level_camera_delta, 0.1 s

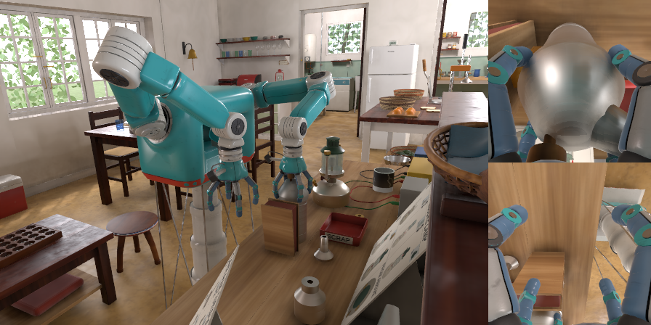R -43 371 837, 1 100 0, -26 0 97, 104, tips 0 -59 123, 59 0 123, 0 59 123, -59 0 123. L 141 422 1021, 0 100 0, -26 0 97, 95, tips 0 56 124, 53 0 123, 0 -52 123, -54 0 123. Base. Camera 587, -1 29 96, 100 4 0

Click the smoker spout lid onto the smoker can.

Rt500500500i501500500m500500500r500500500 L500508501500500500485t500480499i465501494m497534494r536500494 B500500500
